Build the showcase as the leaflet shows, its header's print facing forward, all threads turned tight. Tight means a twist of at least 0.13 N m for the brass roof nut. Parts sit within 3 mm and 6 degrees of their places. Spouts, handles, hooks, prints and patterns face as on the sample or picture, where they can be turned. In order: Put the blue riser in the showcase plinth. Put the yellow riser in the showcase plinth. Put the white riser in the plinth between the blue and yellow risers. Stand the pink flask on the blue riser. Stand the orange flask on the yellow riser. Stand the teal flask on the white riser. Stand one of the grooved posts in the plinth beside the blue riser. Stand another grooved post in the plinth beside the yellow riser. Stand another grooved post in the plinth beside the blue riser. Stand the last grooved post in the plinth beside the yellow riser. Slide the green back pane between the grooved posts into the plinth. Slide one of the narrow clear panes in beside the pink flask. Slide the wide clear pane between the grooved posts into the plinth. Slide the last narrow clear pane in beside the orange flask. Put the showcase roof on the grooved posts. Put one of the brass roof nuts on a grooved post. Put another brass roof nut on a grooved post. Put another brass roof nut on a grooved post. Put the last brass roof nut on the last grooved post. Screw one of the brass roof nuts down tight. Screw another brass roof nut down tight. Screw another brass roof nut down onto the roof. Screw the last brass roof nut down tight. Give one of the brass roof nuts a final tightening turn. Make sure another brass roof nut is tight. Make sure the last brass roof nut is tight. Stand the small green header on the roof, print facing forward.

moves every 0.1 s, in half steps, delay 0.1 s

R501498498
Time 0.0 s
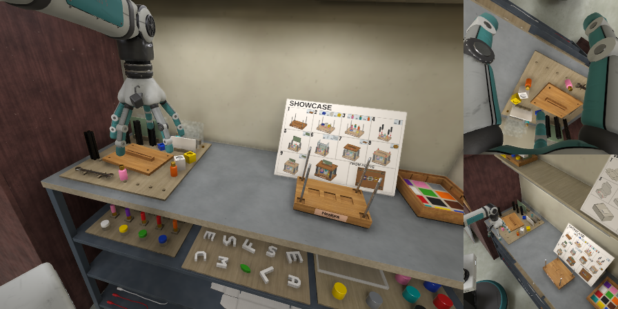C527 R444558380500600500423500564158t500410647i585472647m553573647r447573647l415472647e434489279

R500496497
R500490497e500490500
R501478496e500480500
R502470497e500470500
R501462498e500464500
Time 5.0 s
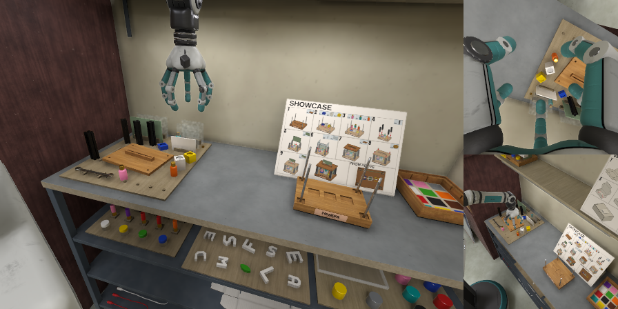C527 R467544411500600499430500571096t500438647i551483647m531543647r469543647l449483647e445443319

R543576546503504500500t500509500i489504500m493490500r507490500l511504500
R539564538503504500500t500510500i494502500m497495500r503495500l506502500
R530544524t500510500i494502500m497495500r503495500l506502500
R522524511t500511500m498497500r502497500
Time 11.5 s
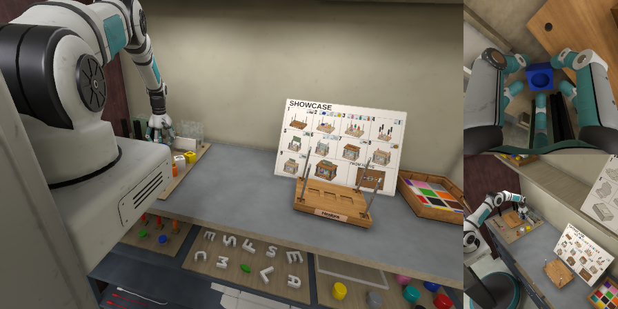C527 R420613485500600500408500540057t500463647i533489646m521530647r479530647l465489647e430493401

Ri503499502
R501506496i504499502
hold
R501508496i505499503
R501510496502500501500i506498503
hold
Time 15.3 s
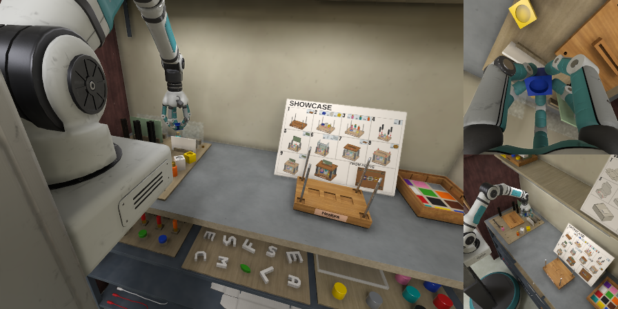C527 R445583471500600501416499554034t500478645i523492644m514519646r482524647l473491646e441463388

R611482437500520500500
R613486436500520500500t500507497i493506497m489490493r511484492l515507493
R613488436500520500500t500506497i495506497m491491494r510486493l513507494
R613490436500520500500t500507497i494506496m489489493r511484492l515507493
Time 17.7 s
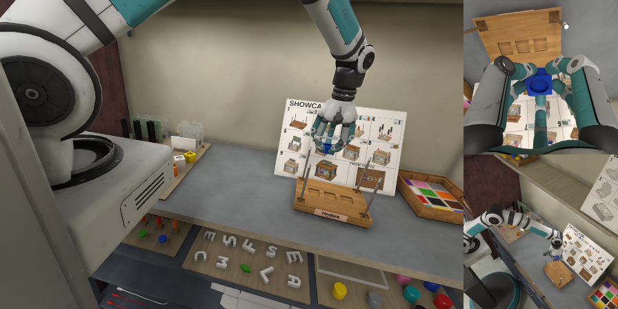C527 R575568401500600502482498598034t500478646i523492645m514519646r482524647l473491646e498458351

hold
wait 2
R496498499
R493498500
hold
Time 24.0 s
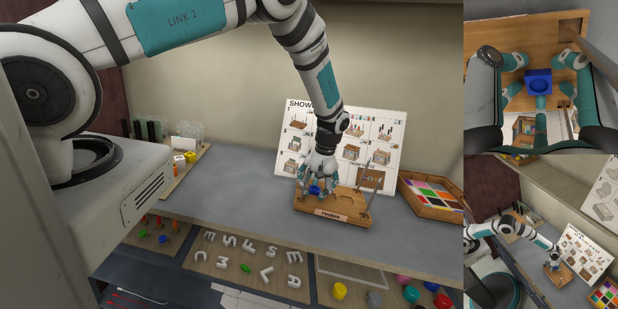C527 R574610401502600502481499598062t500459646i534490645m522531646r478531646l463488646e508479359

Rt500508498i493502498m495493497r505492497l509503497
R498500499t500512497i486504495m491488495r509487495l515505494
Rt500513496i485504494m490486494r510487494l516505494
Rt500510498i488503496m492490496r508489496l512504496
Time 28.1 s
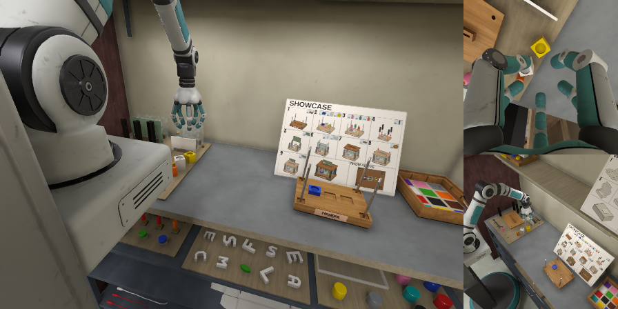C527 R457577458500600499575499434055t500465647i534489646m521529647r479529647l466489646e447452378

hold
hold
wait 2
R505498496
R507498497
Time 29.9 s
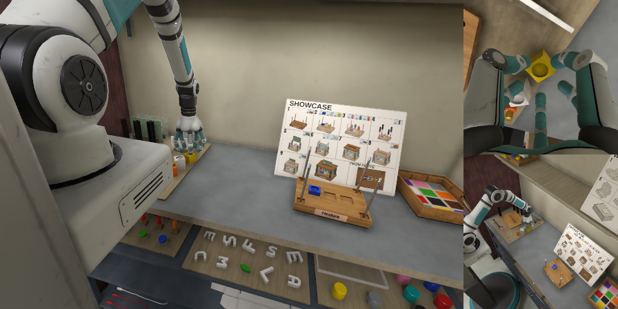C527 R457604458500600499576499435055t500465647i534489646m521529647r479529647l466489646e449466389

R502528497
R501512498
hold
hold
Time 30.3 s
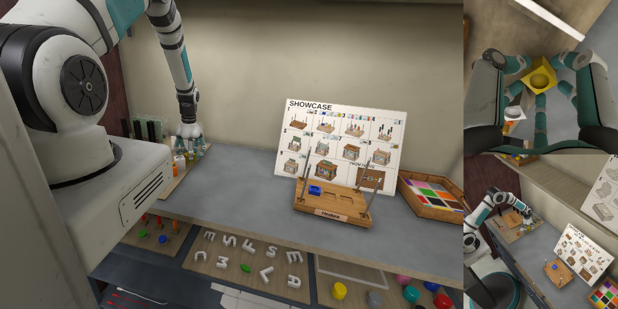C527 R458611458500600500576500435055t500465647i534489646m521529647r479529647l466489646e449471392

hold
Rt500503500i497501500m498497500r502497500l503501500
Rt500505500i496501500m497496500r503496500l504502500
Rm497495500r503496500l504502500
Rt500505500i496501500m497495500r503496500l504501500
Rt500505500i496501500m497495500r503496500l504501500
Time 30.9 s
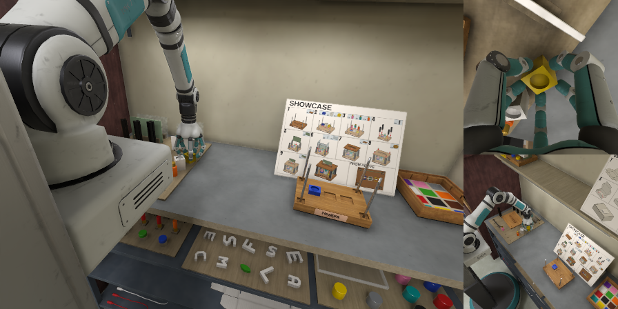C527 R457611458500600500576500435046t500469646i531490646m518525647r482525647l470491646e449471392

Rt500505500i496502500m497495500r503496500l504501500
Rt500499500i496502500m499499500r502498500l504501500
Rt500499499i496502500r500500499l504501500
Ri496501500m500500499r500500499l501500500
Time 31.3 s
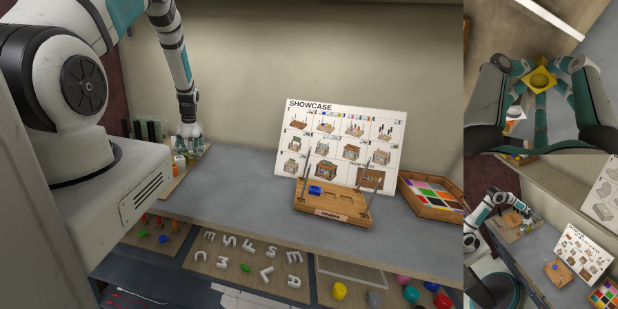C527 R457611458500600500576500435041t500471647i526492646m517523648r483523647l474491647e449471392

Rt500502499i499500499m498497498r502497499l501501499
Rt500507498i493502497m494491496r506491497l508503497
Rt500512496i486504493m490486493r510486493l515505493
Rt500514494i482506491m488484491r511484491l519506491
Rm490485491
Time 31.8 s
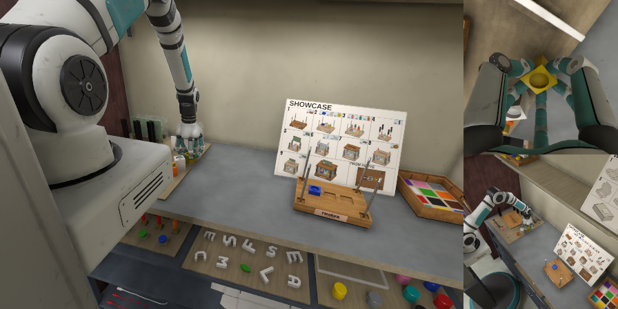C527 R457611458500600500576500435036t500472646i524492646m514521646r486521646l475492646e449471392

Rm491485492r508486492l517505491
Rm492485492
Ri483504491m493485492
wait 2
R502484497r506485493l517504492
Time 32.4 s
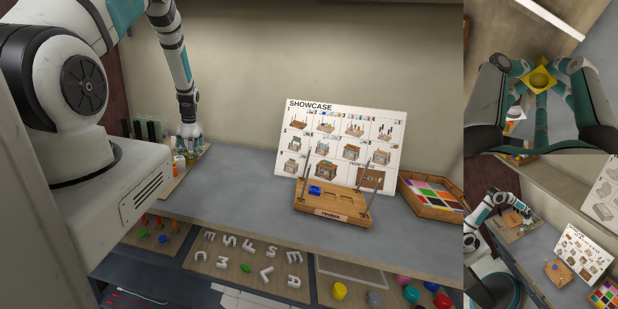C527 R457611458500600500576500435035t500472646i524492646m514520646r487521646l475492646e449471392

R506470495
R534458480500498500500
R566454463500496500500
R591456452500494500500i484504492m494485493
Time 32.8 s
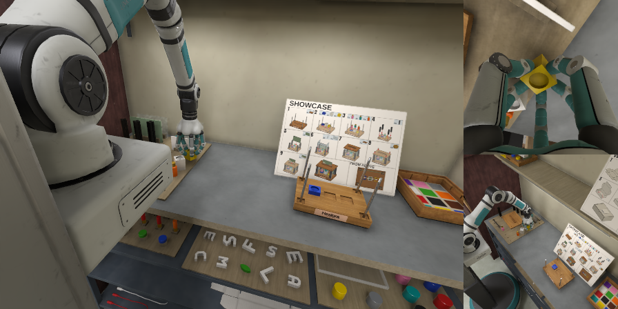C527 R460606457500600500576499435035t500472646i524492646m514520646r486520646l475492646e450467389

R603462446499492502500
R606464441497492500500
R606466441498492499500
R606468441498492499500
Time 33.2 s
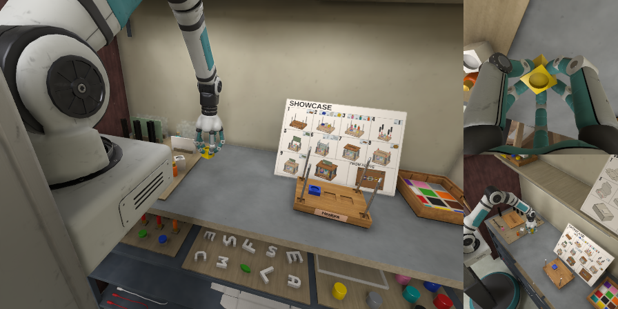C527 R482598446500600499579500439035t500472646i524492646m514520646r486520646l475492646e461459381

R608468442498492499500t500514494m495484493r506485493l518503492
R607466444498492499500
R608468442498492499500
R607466444498492499500
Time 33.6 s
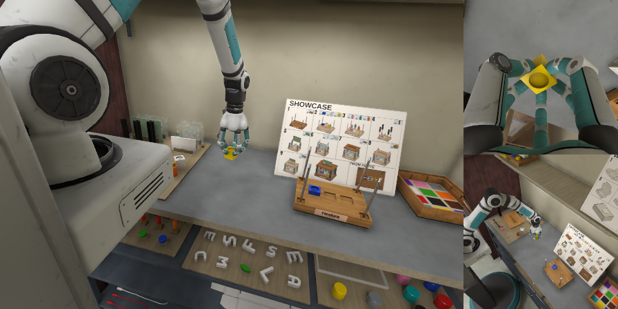C527 R505591433500600498583499444035t500472647i524492646m514520646r486520646l475491646e471454372

R607466444498492499500
R608466445498494499500
R607464446498494499500t500515493m496485493r505485493l518504491
R606462448498492499500
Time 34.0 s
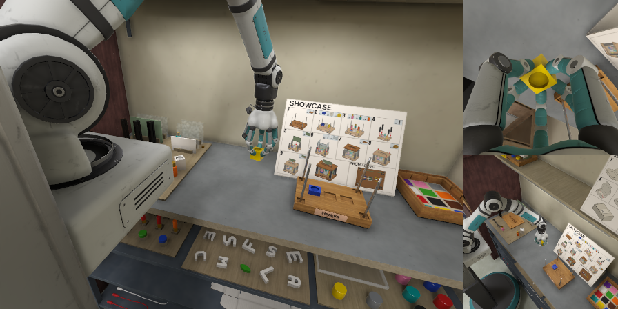C527 R529584422500600498586499449035t500471647i524492646m514520646r486520646l475491646e480453364

R606462448498492499500
R608466449498492499500
R609474450497492500500
R613488453497492500500
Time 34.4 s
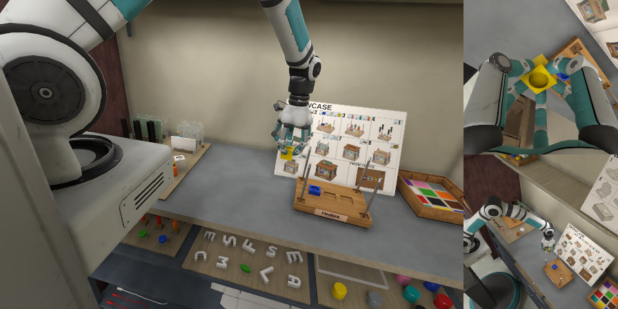C527 R553576411501600497589498454035t500471647i524492646m514520646r486520646l475491646e489455358

R613506453498492499500i483504492r504485493
R607530456498492499500
R602548460498492499500
R596564465500492497500
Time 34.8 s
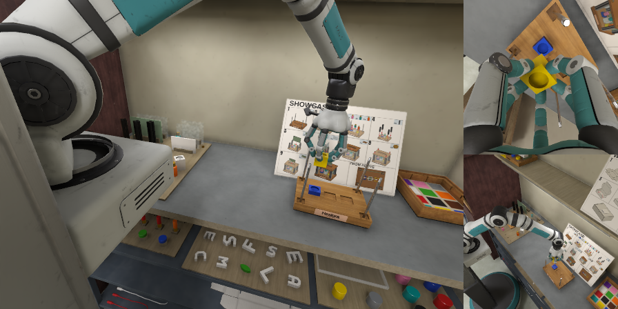C527 R575576402500600496591498459035t500471647i524492646m514520646r486520646l475491646e502466355

R589572468500492497500
R576576473498494499500m497485494r503486494
R560572479500496497500
R531556488500496497500
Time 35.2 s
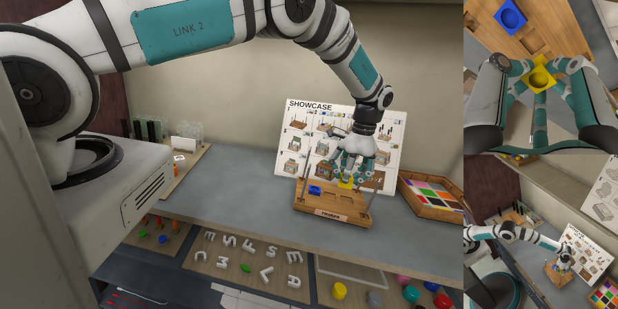C527 R596591395500600495593498465035t500471647i524492646m514520646r486520646l476491646e515489354

R508536496
R496516502
hold
hold
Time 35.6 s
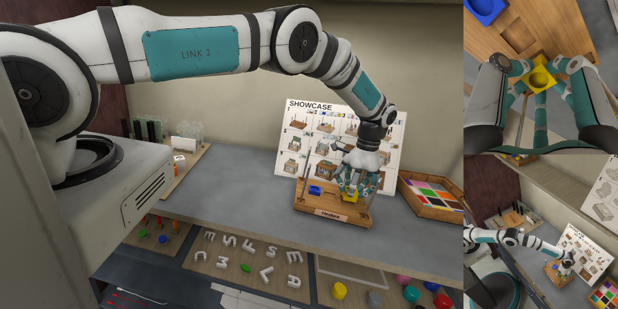C527 R602603393501600494594497467035t500471647i524492646m515520646r486520646l476491646e518499354

Rt500516492m497485493
R498498499
hold
hold
hold
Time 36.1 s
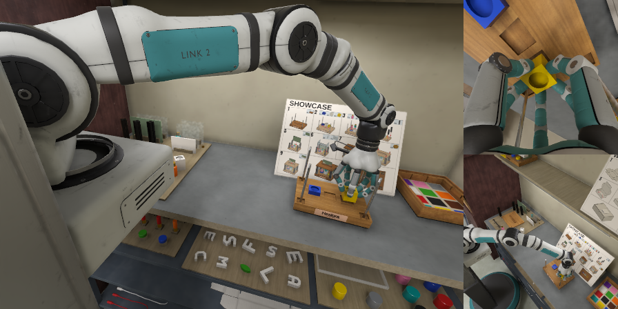C527 R602603393501600494594497467035t500471646i524492646m515519646r486520646l476491646e518499354

hold
Rm498485494r502486494l518503491
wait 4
R494496498
R493496500
hold
hold
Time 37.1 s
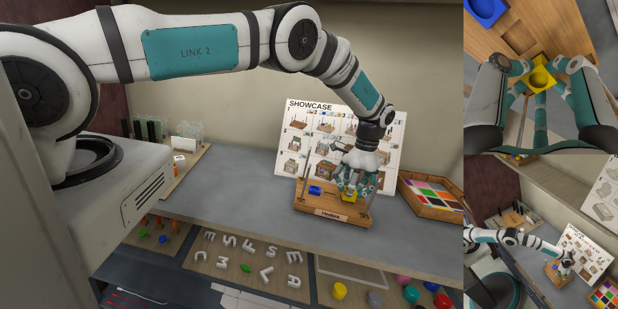C527 R601603393501600494594497467036t500471646i524492646m515519646r485520646l476491646e517498354

hold
R500500497
R500502497501500498500
R498504499
R498502499
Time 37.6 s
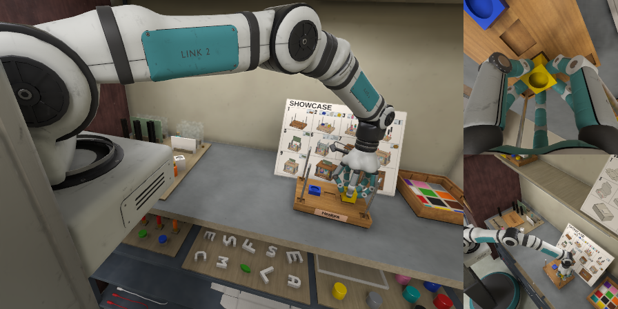C527 R602603393502600495594497467036t500471646i524492646m515519646r485520646l476491646e517498354

R498504499
R498502499t500517492i482503492m498486494r501487495
R497500500
R496498502
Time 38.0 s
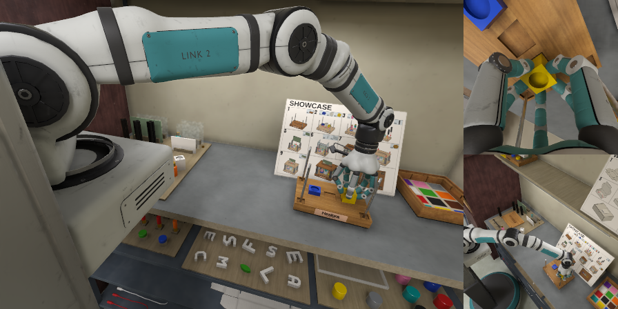C527 R602605393502600495594496467036t500471646i524491646m515520646r485520646l476491646e518499354

R496498502
R496498502
R494498501
R494500501
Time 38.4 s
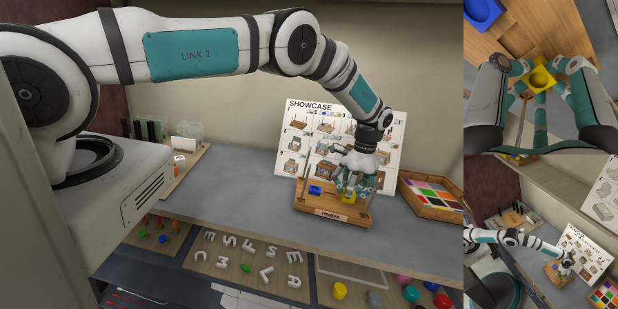C527 R602605394502600495594496467036t500471646i524491646m515520646r485520646l476491646e517500355

R497500500502500501500
R498500499506500502500
R498500496508500503500
R499502494508500503500
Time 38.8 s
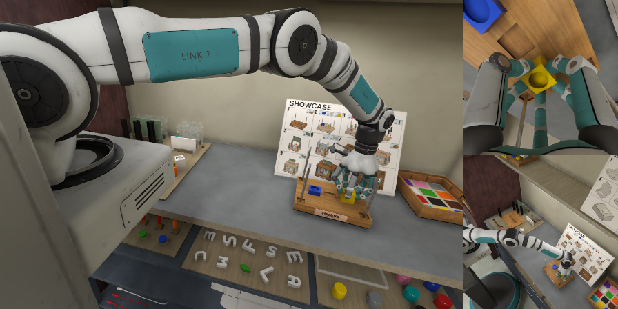C527 R601605394501600497594498466036t500471646i524491646m515520646r485520646l475491646e518500354

R499502494l519502491
R499502494503500502500
hold
hold
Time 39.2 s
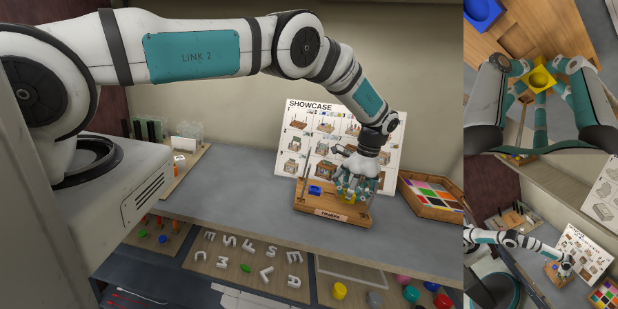C527 R602606393499600500594501466036t500471647i524491646m515519646r485520646l476491646e518501353

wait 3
R498498496
hold
Ri483502492
hold
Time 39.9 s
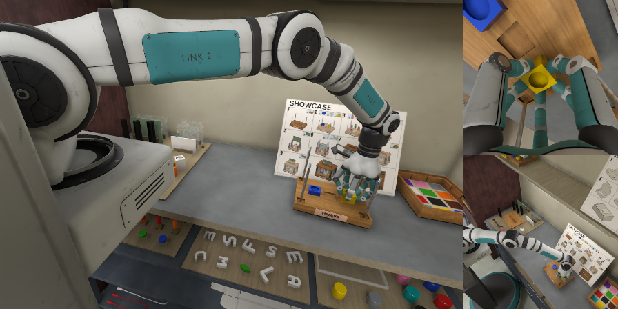C527 R602606393499600500594501466036t500471647i525491647m515520647r485520646l475491647e519501353

hold
Rt500509497i491501497m499493498r501494498l510501496
Rt500501500i499500500m499500500r500499500l501500500
Rt500499500i501500500m500501500r499500500l499500500
Rm501500500r499501500
Rt500500499i500500499m501500499l500500499
Rt500499500i501500500m501501500r499501500l499499500
Rt500496500i504499500m503503500r497503500l496498500
Ri504498500m504504500
Rm503503500l497499500
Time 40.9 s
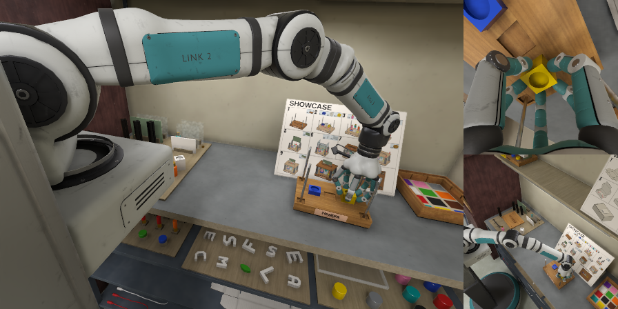C527 R602606393499600500594501466042t500468647i527491647m516522647r484522647l473490647e519501353

Rt500500499i503499500m502503500r498503500l498500500
Rt500502500l498501500
Ri501501500
Rt500501500
Rm500501500
hold
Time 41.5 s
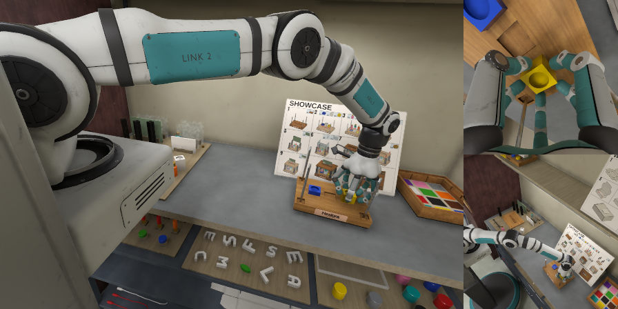C527 R602606393499600500594501466049t500467647i532490647m519527647r481526647l469490647e519501353

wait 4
R497482500
R494466501
R479442505501490498500
R457422511501478498500
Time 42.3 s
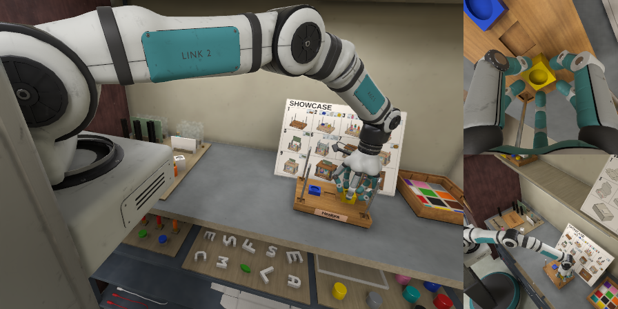C527 R602603393499600500594501466049t500467647i532490647m519527647r481526647l469490647e518498353

R433412521500466500500
R414416527500458500500
R403424532500452500500
R398430533500450500500
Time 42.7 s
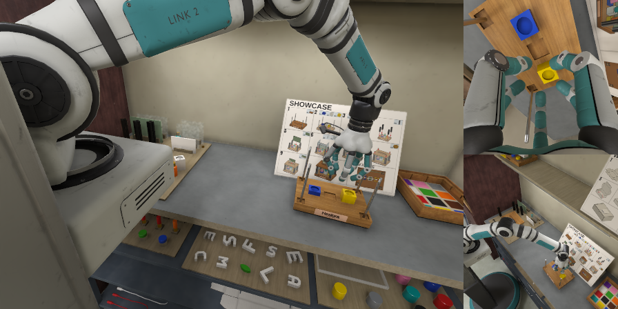C527 R589586397500600501599500489049t500467647i532490647m519527647r481526647l469490647e510476353

R394440538499448502500
R390450540499448502500
R387468544499448502500
R386482546502448501500
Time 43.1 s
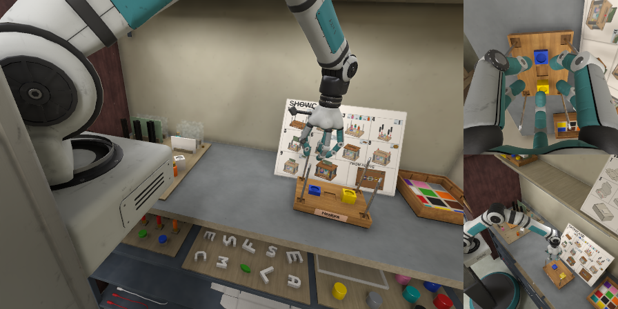C527 R569574404500600500597500523049t500467647i532490647m519527647r481526647l469490647e495457355

R383494547502448501500
R381500543500450500500
R380504540499450502500
R382504538499450502500
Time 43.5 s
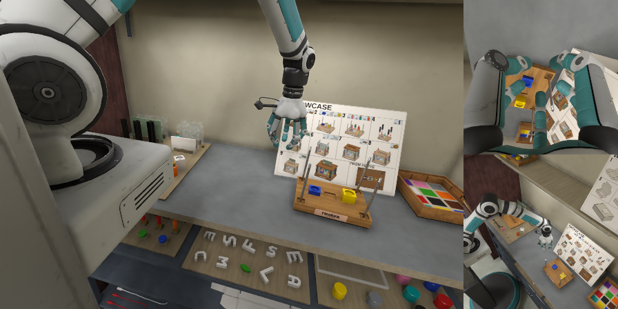C527 R541572415500600500578499562049t500467647i532490647m519527647r481526647l469490647e482449357

R382506538502450501500
R380506537502450501500
R380506534500452500500
R382506534500452500500
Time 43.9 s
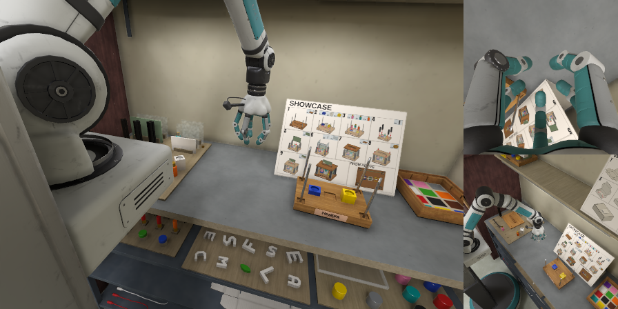C527 R515573424500600500549500587049t500467647i532490647m519527647r481526647l469490647e470444360

R382506534500450503500
R382508534500450503500
R381510533500450500500
R381508533500450500500
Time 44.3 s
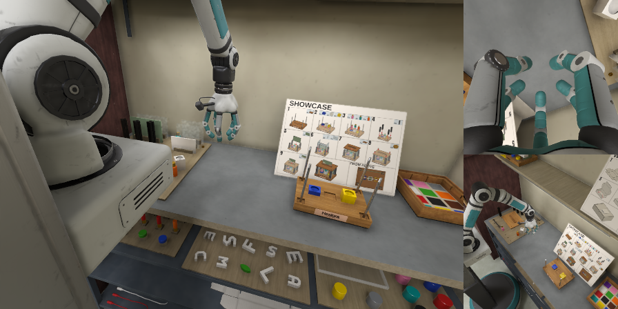C527 R492575431500600500518500598049t500467647i532490647m519527647r481526647l469490647e460442363

R381510533502450501500
R383512532500452503500
R395514530499456502500
R411514525500462500500
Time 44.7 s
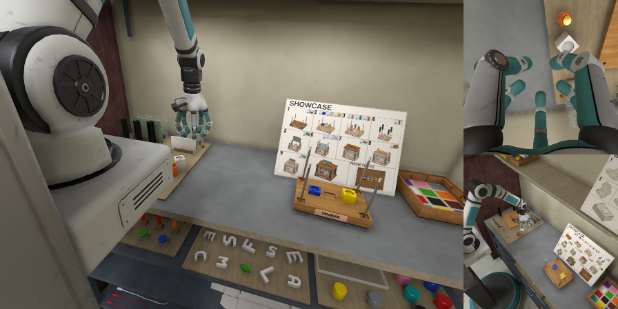C527 R462578439501600500476500597049t500467647i532490647m519527647r481526647l469490647e449443367

R445518515502476501500
R478520504502490501500
R498512499
R501504498
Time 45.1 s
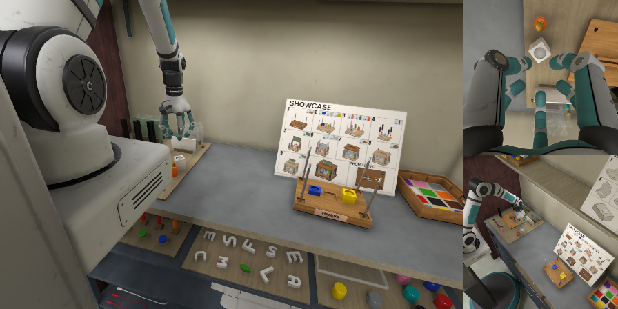C527 R449582443501600500458500591050t500467647i532490647m519527647r481526647l469490647e443446372

R501498498
hold
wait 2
R505498496
hold
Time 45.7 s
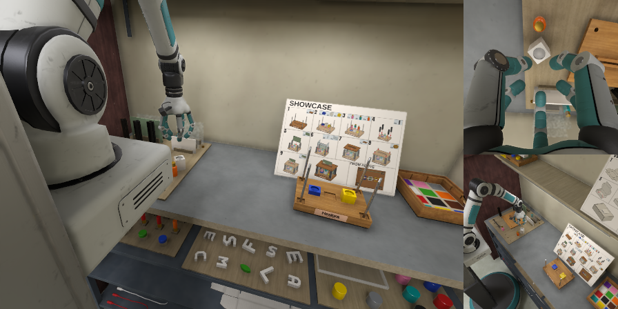C527 R448583443501600500458500591050t500467647i532490647m519527647r481526647l469490647e443446372

R505498496
hold
hold
hold
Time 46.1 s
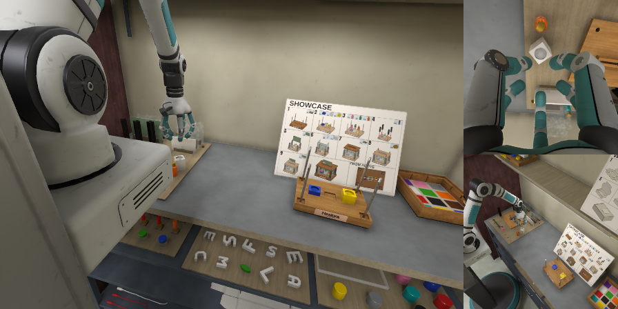C527 R449583443501600500458500591050t500467647i532490647m519527647r481526647l469490647e444446372

R501514498t500497500i502499500m502502500r498503500l498499500
R500532497
R500558497t500498500r499502500
R501580498l499500500
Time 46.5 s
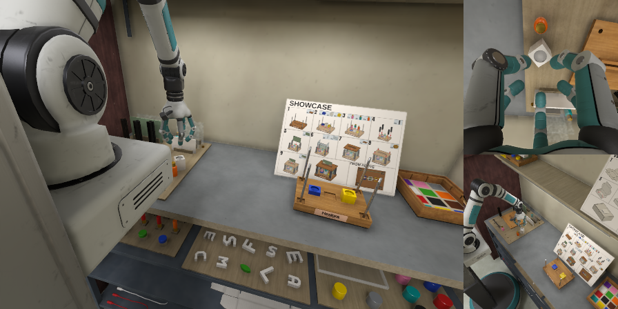C527 R449588443501600500458500591054t500464647i533489647m521528647r479528647l467489647e444448374

R501582498500500503500
R501572496
R501550496
R502532497
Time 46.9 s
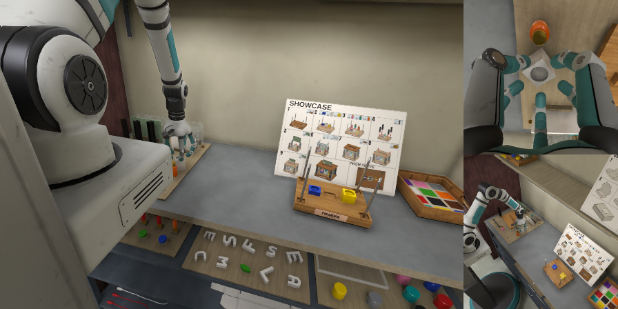C527 R449603443499600500458500591055t500464647i534489647m521529647r479529647l467489647e445458383

R501514498
hold
hold
hold
Rt500503500i496501500m498497500r502497500l504501500
